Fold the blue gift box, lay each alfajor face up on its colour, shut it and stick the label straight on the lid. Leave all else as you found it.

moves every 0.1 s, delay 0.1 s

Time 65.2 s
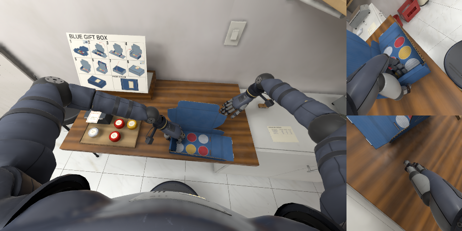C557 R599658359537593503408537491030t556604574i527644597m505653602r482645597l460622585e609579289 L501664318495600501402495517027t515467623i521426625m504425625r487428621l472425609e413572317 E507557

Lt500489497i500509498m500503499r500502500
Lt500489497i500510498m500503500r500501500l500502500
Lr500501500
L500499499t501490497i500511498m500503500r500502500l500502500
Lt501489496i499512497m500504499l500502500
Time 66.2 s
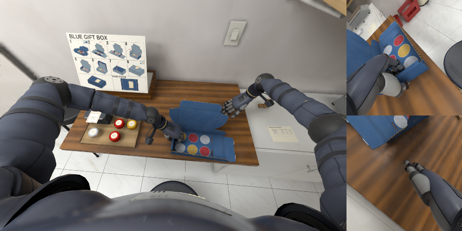C557 R599658359537593503408537492030t556604574i527644597m505653602r482645597l460622585e609579289 L501663317495600501402495517011t515458622i521433625m504432624r487433621l473431609e413572317 E507557

L498499499498503493500t502483493i499515496r500503499
L497499500498503492500t502482492i499516495m500505498r500503499
L497499500498503492500t502485493i499516494m500505498r500503499l500502500e489508491
L497499501498503492500m500505499
L498499500499503493500t502486494
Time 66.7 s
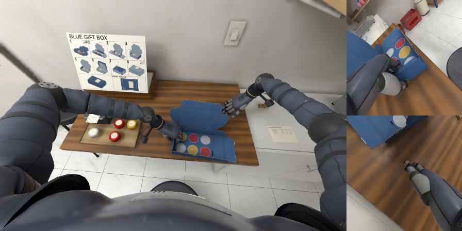C557 R599658359537593503408537492030t556604574i527644597m505653602r482645597l460622585e609579290 L500663317507600498403507522004t515454621i520435624m504435623r487435621l472433609e408575314 E507557

L499500500500502496500
L500499500500501498500i500517494l500501500
hold
Lm501505498
hold
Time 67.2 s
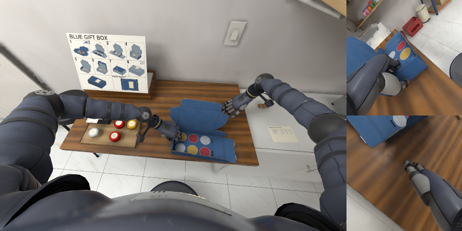C557 R599658359537593503408537491030t556604574i527644597m505653602r482645597l460622585e609579290 L500663317514599497404514525004t516454621i520435624m504435624r487436621l472435609e405579310 E507557

hold
L501500506500499500500
L501500514500497500500
L502500523500495500500
L502500527500494500500
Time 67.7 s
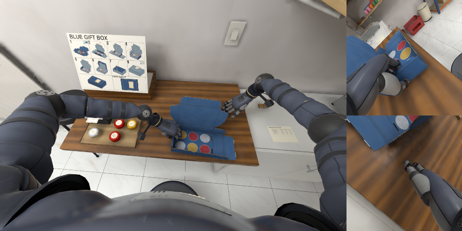C557 R599658359537593503408537492030t556604574i527644597m505653602r482645597l460622585e609579290 L500663322513599497403514522004t516454621i520436624m505436624r487436621l472435609e406579311 E507557

L502499524500495499500t501486494m500506497r501502500e505500503
L502500517500497501500e508497506
L505501509502498509500
L508502502503499516500t501486494r500503499
L510502499504500519500
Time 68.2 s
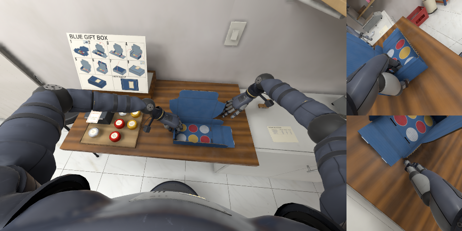C557 R599658359537593503408538492030t556604574i527644597m505653602r482645597l460622585e609579290 L502663331505600499401505515004t515455621i520436624m504436623r488437621l472435609e411577314 E507557

L509503499503500520500t501489495i500512496m500504499r500502500
L505502500502500513500t500495498i500504499m500501500r500499500
L501501500t500500499i500499500m500498500r500498500l500499500
L498502500t500501499i500497500m500497500r500496500l500497500
Lt500502499i500496500m500496500r500496500l500496500
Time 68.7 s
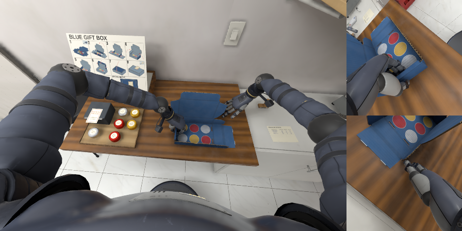C557 R599658359537593503408537492030t556604574i527644597m505653602r482645597l460622585e608579290 L504664331483598503403483515008t515458622i520435624m504436623r488436620l472435609e426566324 E507557

Lt500501500r500498500
L501499500
L501491500500499499500t500506501m500500501l500498500
L499482500500498498500t500510502i500501501m500501502r500499501
L496473499500498498500t500509502i500502501m500502501l500499500e488481500
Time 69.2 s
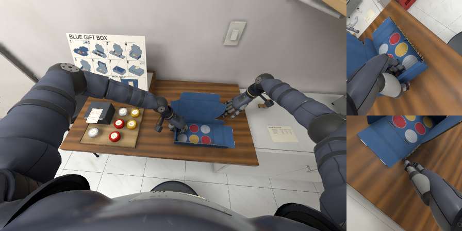C557 R599658359537593503408537491030t556604574i527644597m505653602r482645597l460622585e608579289 L503661331484599503402484514017t515464623i521432625m504433624r488433621l472430609e424564323 E507557

L494469500499497497500t500507501m500501500e483479498
L490476500499497496500t500505501e479486495
L487486500499498497500m500499501e478493493
L491494499500499498500e486497495
L497498500t500501500i500499500e497498499
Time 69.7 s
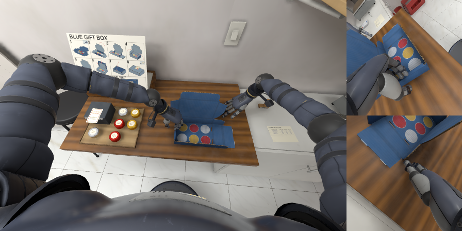C557 R599658359537593503408537492030t556604574i527644597m505653602r482645597l460622585e609580290 L499651331489599501401489510024t515472624i520434625m504433625r488433622l472430609e416558322 E507557

Lt500501500
hold
L501501500t500501500
L502505500499501500500
L503511499
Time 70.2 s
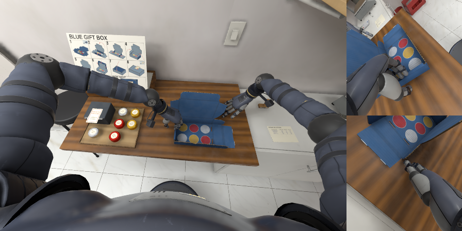C557 R599658359537593503408537492030t556604574i527644597m505653602r482645597l460622585e609579290 L500651331490599501401490511026t515474624i521433625m504433626r488433622l472430609e416558321 E507557

L503513500
L501513499
L498515500i501496501
L497518500i501493502m499494502
Li501491503m499492502
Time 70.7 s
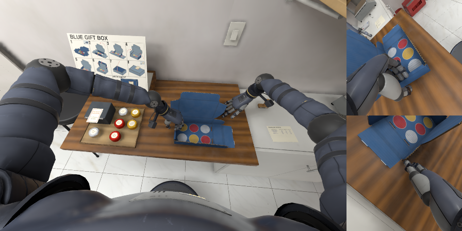C557 R599658359537593504408537492030t556604574i527644597m505653602r482645597l460622585e608580291 L502654332492600501401492511019t515474624i521440622m505439623r488433622l472430609e417561323 E507557

L494516500499501503500i501488504m499490503
Li501487505m499488504
L494514500i501485505m499488505
L494506500500500503500i500484505m499487505
L495497500t500504500i500478504m500483504r500495500l500496500
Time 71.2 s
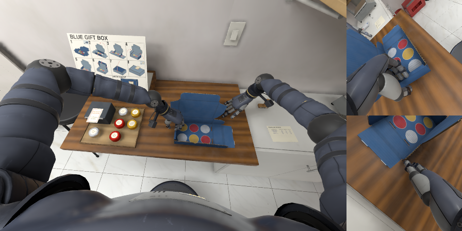C557 R599658359537593504408537492030t556604574i527644597m505653602r482645597l460622585e609580291 L501653332491600501401491511022t515474624i521438623m504436624r488433622l472430609e417561322 E507557

L499493499t500513500i500470501m500479502r500489500l500487500
L504492499t500520500i500464497m500474500r500482500l500480499
L511490497502500499500t500521500i500473495m500481498r500485501l500481497e508489504
L517490495504499498500i500496499m500493499r500485500
L522495493505499497500i500509502m500502500
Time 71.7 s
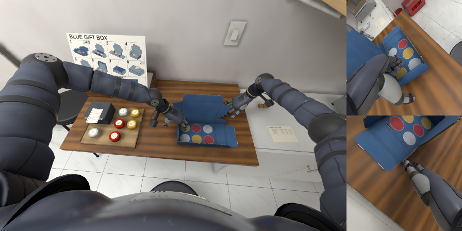C557 R599658359537593503408537492030t556604574i527644597m505653602r482645597l460622585e609579290 L504649330491600502401491511082t515496625i521395623m504403626r488413622l472408608e418557322 E507557

L526500492506499496500i500511502m500504500l500499500
L527502491507498495500
L527503491506498495500
R499500500 L523505492505498496500
L519509494505499497500
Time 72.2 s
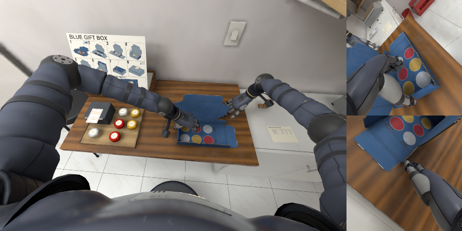C557 R599658359537593503408537492030t556604574i527644597m505653602r482645597l460622585e608579289 L518650326498599513400497507078t515500624i521406625m504407625r488406622l472405607e425560324 E507557

R500500500 L512515496
L507520499502500498500
L503521500
L501521499
L501515499500500500500
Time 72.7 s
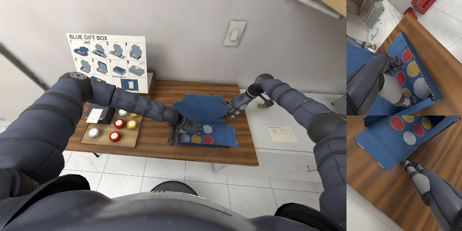C557 R599658359537593503408537491030t556604574i527644597m505653602r482645597l460622585e608580290 L523659325501599517400500506078t515500624i521406625m504407625r488406622l472405607e428572322 E507557

L501510499
L500505500
L500502500
hold
hold
R506499496 L503504500
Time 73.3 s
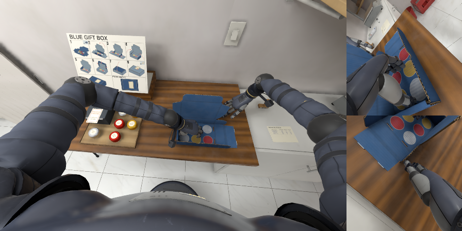C557 R599658359537593503408537492030t556604574i527644597m505653602r482645597l460622585e608580290 L523663325501599517400500506078t515500624i521406625m504407625r488406622l472405607e430576322 E507557

R512499493 L507509500500499499500
R515500491500501500500 L508513500
R513500491 L507514499
R505500489500501500500 L503511500501500500500
R495500486500502500500 L499511500
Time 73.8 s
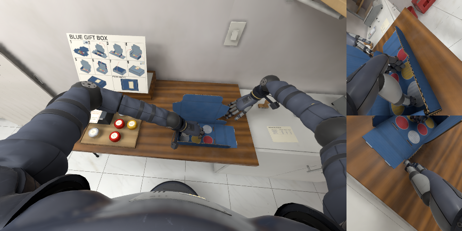C557 R605658355537593503408538492030t556604574i527644597m505653602r482645597l460622585e613579285 L527667325502599517400501505077t515500624i520409625m504407625r488406622l472405607e432580321 E507557

R489500480500504500500
R487501474500506500500 Li501496500
R486502468500511500500e523495474 Lt502499500
R485501463500516501500 L497511501i502495500
R482500461499521501500 Li502494500
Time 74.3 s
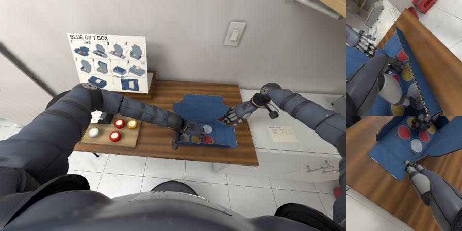C557 R599658343538592500408538503029t556604574i526643597m505653602r482645597l460622585e622578276 L527667325503598518400502506077t514501624i520410625m504407625r488406622l472405607e433581321 E507557

R478500461499525501500 Lt502498501i502493500
R471501466500527501500
R466501472500527501500i502501499 Lt502498501i502493500
R462501480499527500500 Li503492500
R461501489499526500500 L498512501t503498500i503492499
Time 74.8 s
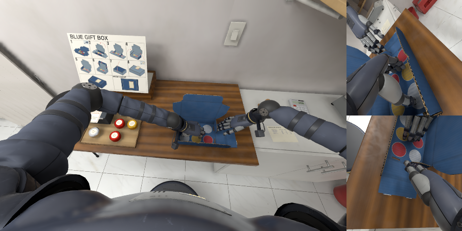C557 R585658323533593484418537543029t556604574i526643597m504653602r482645597l460622585e631576262 L527667325503598518400502505077t514500625i520409626m504407625r488406622l472405607e433580321 E507557

R466501498499522501500m500501499 Lt502499500i502493499
R474501504500517501500i499499500 Lt501495501i500501500m500501500
R482500507500511500500e493505511 Lt501489501i499506501m500503500
R488500506500507500500i499500500m501502498
R494500505
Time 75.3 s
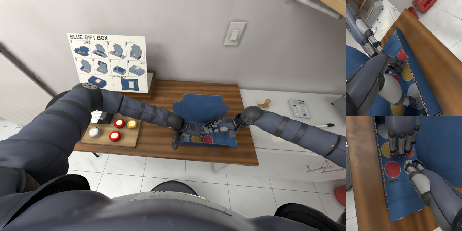C557 R569658320525593472439537570029t556604574i527643597m504653602r482643599l460622585e627580265 L527667325503598518400502506079t513501624i521405626m504408625r488406622l472405607e433580321 E507557

Rm500499500r500503497
R501501503m500499501 Lt502491501i500506500
Rr500503496 Lt502492501i500505500m500499500
Lt502493501
Lt502494501i501504501
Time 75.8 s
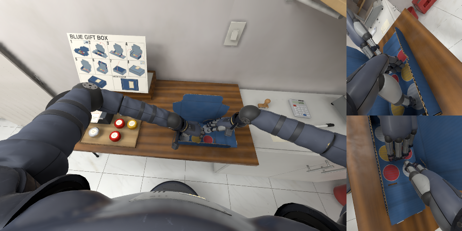C557 R567657321524593472441537571030t556604574i527644597m505653602r483644599l460622585e626581267 L527667325502598518400501506078t513501624i520405625m504410625r488406622l472405607e433580321 E507557

R501500502 Lt502495501m500499500
R508496498500495500500r499502498
R517490493500490501500
R528482485500485502500r498502498 Lt502492501i500505501
R534478477501482503500r499501499 Lt502490501m500501500
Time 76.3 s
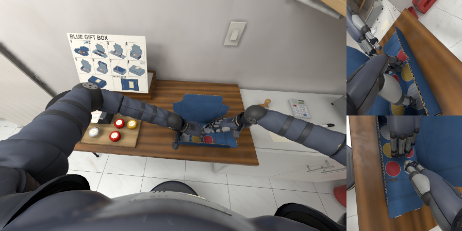C557 R572654318526593475433537565030t556604574i527644597m505653602r482646596l460622585e629578264 L528667325502598518400501505079t513501624i521405625m504408625r488406622l472405607e433580321 E507557

R538487469504481507500r500499501 Li500506501
R538499463506481511500r501498502 Lt502489501
R534512458507485514500
R526521455507490514500
R514527458504496508500 Lt502490501
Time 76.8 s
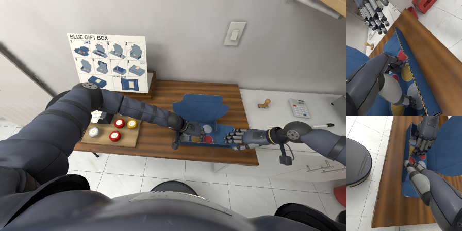C557 R591654297513599494410514542030t556604574i526644597m505653602r483645597l460622585e640560235 L527667325502598518400501506078t513500624i521405625m504409625r488406622l472405607e433580321 E507557

R503528465
R497523478499501498500
R497516491498500496500 Lt502491501
R499508505498499496500
R503501516498497496500
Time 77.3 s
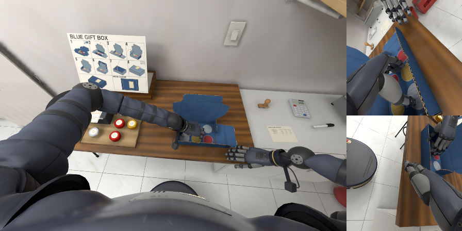C557 R591664286515599494411517541030t556604574i526644597m505653602r483645597l460622585e640561233 L527667325502598518400501506078t513500624i520405625m504409625r488406622l472405607e433580321 E507557

R505495528498495495500
R506493536497491494500
R504492544497485492500e494516533
R499492548497479490500r499500500e490518543
R491492548498476490500e486518547
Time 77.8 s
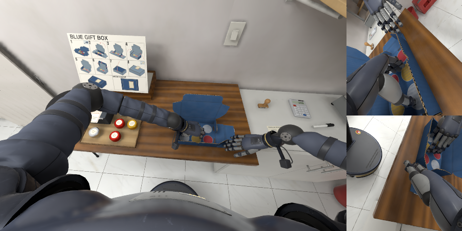C557 R593660305530595495407530519030t556604574i526644597m505653602r484644598l460622585e637569248 L527667325502598518400502506079t513501624i520405625m504409625r488406622l472405607e433580321 E507557

R484493545499474492500r498500500
R477496538500473495500
R473499531500474498500
R473501521500477500500
R476501513500481500500m499502498
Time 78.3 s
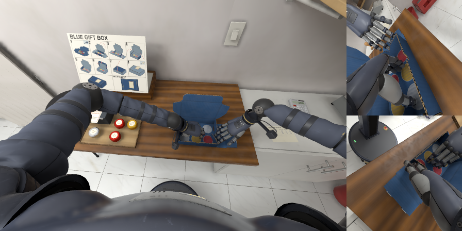C557 R581657324536593511411538474029t556604574i526642598m505652603r482644598l460622585e627577269 L527667325502598518400502506079t513501624i521405625m504409625r488406622l472405607e433580321 E507557

R482501506500486500500m499502498
R488502501500491500500i501503497m500500499
R494502500i502503496m500499500
R499500500i503504496
R506496500499504501500i503505495
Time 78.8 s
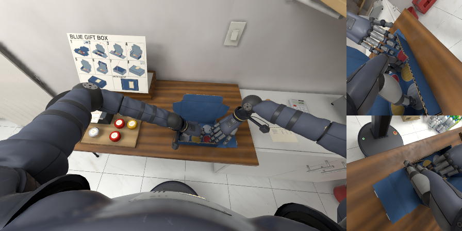C557 R576657326534592516416538462028t556604574i525641600m504653602r482644598l460622585e624578273 L527667325503598517400502506079t513501624i521405625m504409625r488406622l472405607e433580321 E507557

R514490501499508500500
R523480506499510500500i504504494
R529474511500511499500
R533476507500516497500i500501498
R536484499500521494500i499501499
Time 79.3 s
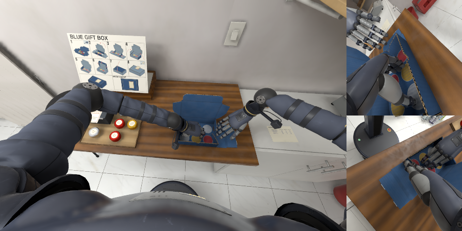C557 R586648328538592510411539477030t556604574i528645596m504653602r482644598l460622585e628574269 L527667325503598518400502506079t513501624i521405625m504409625r488406622l472405607e433580321 E507557

R540495491501523491500e513486480
R542506486501521489500
R541514488500514488500
R537517494499506488500
R528515499499502491500
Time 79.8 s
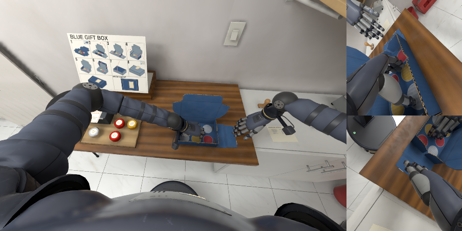C557 R610649321557582495418557507030t556604574i527646595m504653602r482644598l460622585e634568259 L527667325502598518400502506079t513501624i520405625m504409625r488406622l472405607e433581321 E507557

R518511501500500494500
R509506501500500497500
hold
R501501501
hold
hold
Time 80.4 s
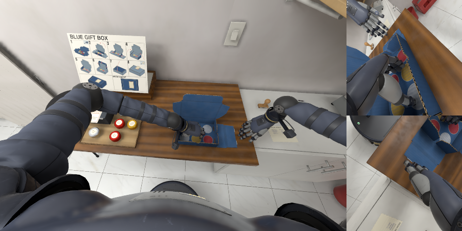C557 R615651321561579495421561508031t556604574i527646595m504653602r482644598l460622585e634569259 L527667325502598518400502506078t513501624i520405625m504409625r488406622l472405607e433580321 E507557

hold
R500502503
hold
R501502503
hold
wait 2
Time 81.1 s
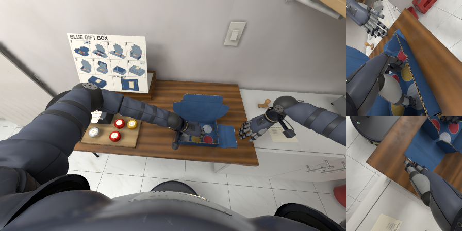C557 R615652321561579495421561508031t556604574i527646595m504653602r482644598l460622585e634569259 L527667325502598518400502506078t513501624i520405625m504409625r488406622l472405607e433580321 E507557

R500509502
R499516502499499499500
R498514502
R497508503
R497504503
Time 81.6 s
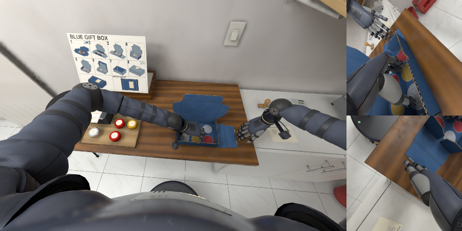C557 R614657321562578495422562506030t556604574i527646595m504653602r482644598l460622585e632572261 L527667325502598518400501506078t513501624i520405625m504409625r488406622l472405607e433580321 E507557

R497503502m500501500
R496503502
R496504502500500501500
R500508501500500506500
R505513501500500512500m499502498
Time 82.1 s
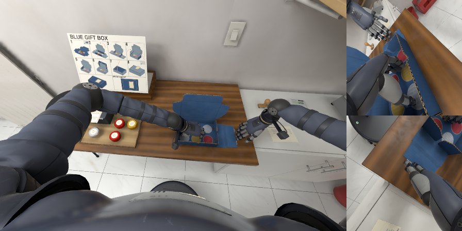C557 R613657322560580495420560507029t556604574i527646595m505650606r482644598l460622585e632572261 L527667325502598518400502506078t513501624i520405625m504409625r488406622l472405607e433581321 E507557

R507516501500500515500
R506517501500500516500m499505494
R505517501501500516500m499506493
R505518501501500515500
R503518501501499515500m499506492
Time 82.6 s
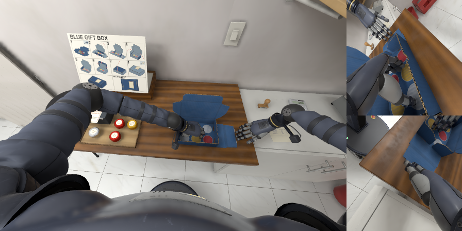C557 R616665321531595497405531509029t556604574i527646595m505651605r482644598l460622585e633575257 L527667325502598518400502506079t513501624i520405625m504409625r488406622l472405607e433581321 E507557

R501518502501499515500m499506492
R500518502501500515500m499505493e493514507
R498517502501500514500m499505494
R495511502500500509500
R491505503
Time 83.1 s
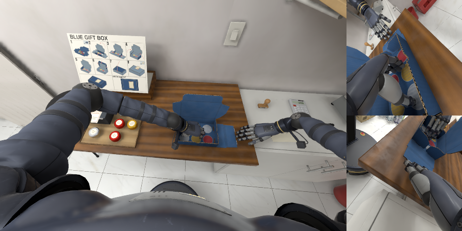C557 R616672321505600500401505509029t556604574i527646595m504650604r482644598l460622585e629581258 L527667325503598518400502506079t513501624i520405625m504409625r488406622l472405607e432581321 E507557

R489502503m499506494
R487501503
R488497503m500508491
R489492503m500510489 Li501502500
R487484503m502510488 Lt503494500i501500500m500499500
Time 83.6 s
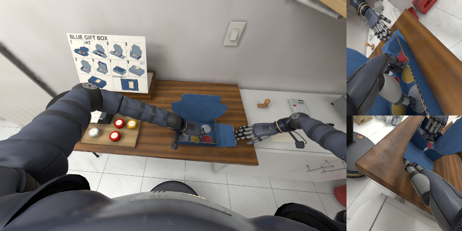C557 R613670321505600499401505510028t556604574i527646594m503648607r482644598l460622585e630580257 L527667325503598518400502506075t513499625i520410626m504409625r488406622l472405607e432580321 E507557

R483477503i499499502m501511487 Lt502495500i501499500
R476476504m502511486 Lt502496500
R472478504i499498502m502511487 Lt502497501
R470484504i499497504m502509488 Lt502498501i501499500m500499500
R470488504i500496504m501506491
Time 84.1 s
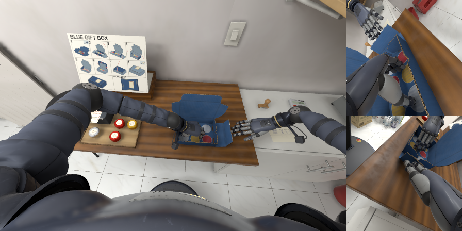C557 R604659322505600499401505509033t556604574i527645595m504658597r482644598l460622585e633576255 L527667325503598518400502506075t513499624i520409626m504408625r488406622l472405607e433581321 E507557

R472488504i500498502m501503495e501494504 Lt502499500i501499500
R475488504m501503496
R482489503m501502497 Lt502499500i501498500
R489492502m500500499 Lt502500500
R496496502m500500499
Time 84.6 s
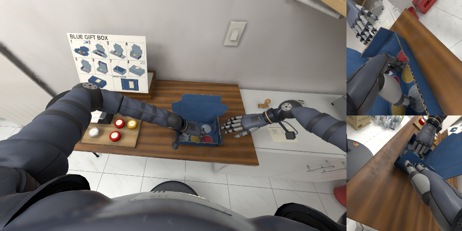C557 R591653323506600499401506509033t556604574i527643597m505661592r482644598l460622585e634573256 L527667325503598518400502506076t513499624i520409625m504408625r488406622l472405607e433580321 E507557

R499499502m500501499
Rm500499502
Rm500498504
Rm499494509
Rt510493504i499496505m499494508
Rt522468521i497486514m499482517r501495505l500499502
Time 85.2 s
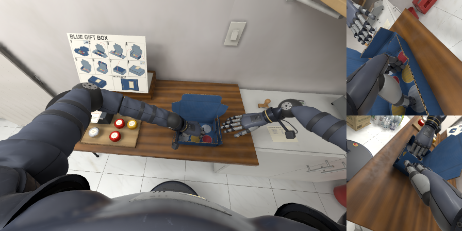C557 R590652323505600499401505509032t556604574i527643597m505658596r482644598l460622585e634573256 L527667325503598518400502506076t513499624i520409625m504408625r488406622l472405607e433581321 E507557

Rt513438538i496477519m500469521r503485513l503494508
Rt479416544i496470520m500462519r504479516l507488512
Rt442417528r504476515l509487512
Rt451450511i499487506m500483504l507492507
Rt468473498m500491502r502484507
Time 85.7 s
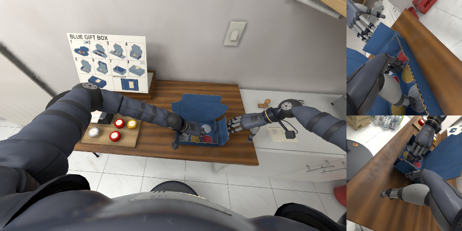C557 R590652323505600499401505509083t548515625i522611622m504615624r486621616l467612597e634573256 L527667325503598518400502506076t513499624i520409625m504408625r488406622l472405607e433580321 E507557

Rt489489497m500494501r501490503l502495503
R498499502t494497499i500497501m500493500r500492502l502496503
R484490505500499500500r500497500l501498501
R469480507t499504501i500495501m499496500r500496500l500498501
R463481507500499500500
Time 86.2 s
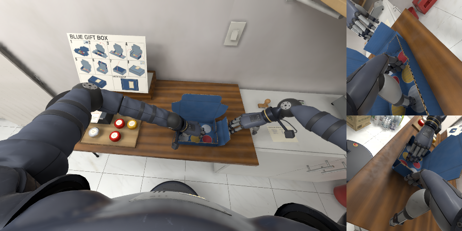C557 R587650324505600499400505508096t515490624i521604625m504601625r488604622l472602603e633573257 L527667325503598518400502506076t513499624i520409625m504408625r488406622l472405607e433580321 E507557

R465488505t500505500i500495500m500498500r500497500l500500501
R472497504t500507501i500497501r500497500l500498501
R479503504t500513502i500494502m500497500r500495500l500495502
R481506503t500521501i499489501m500494500e495503510
R482508502r500494500l500498501
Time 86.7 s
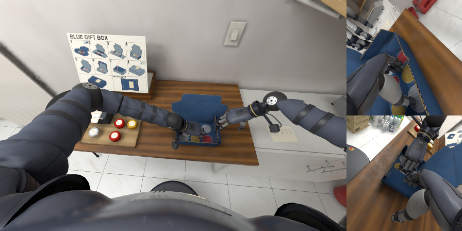C557 R571644326506600499400506507082t515500625i521596626m504597625r488598622l472596606e631574263 L527667325503598518400502506076t513499624i520409625m504408625r488406622l472405607e433581321 E507557

R483511503t501520499i500489500m500494500r500496500
R484512503t501515497i500489499m500492499r500495500l500499501
R485513503t500486499i501504499m500500501
R487513502t499484500i500504499m500498501r500493500l500494501
R489514502t499485500i500506499m500502500r499497500l500497501
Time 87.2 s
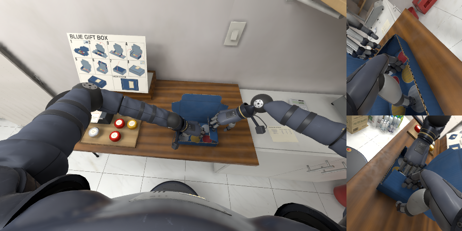C557 R562649327505600499400505507046t516522624i521581626m504585625r488589622l473592608e627577268 L527667325503598518400502506076t513499624i520409625m504408625r488406622l472405607e433580321 E507557

R491515502t500498500i500501500m500498500r500496500l500496501
R493514502i500501500
R497512502t500503500i500497500m500497501r500496500l500496500
R498512502t500504500m500500501l500497500
R499511502t500512499i500493500m500498500r500495500l500496500
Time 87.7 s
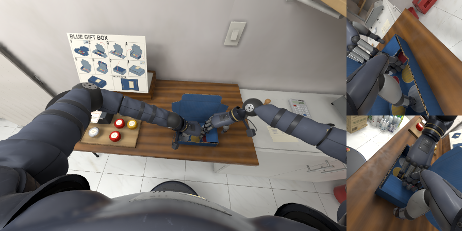C557 R557656327505600499400505507057t515510625i521583625m504581625r488583622l473585609e624582270 L527667325503598518400502506076t513499624i520409625m504408625r488406622l472405607e433580321 E507557

R500510501t501522497i500488499m500495499l500497500
R500510501t501524495i500486498m500493498r500495500l500495500
R501510501t501519495i500487498m500491499
R501510501t499493501i500502500m500502501r500496500
R500509501t500499501i500501501m500503501r500494500l500494500
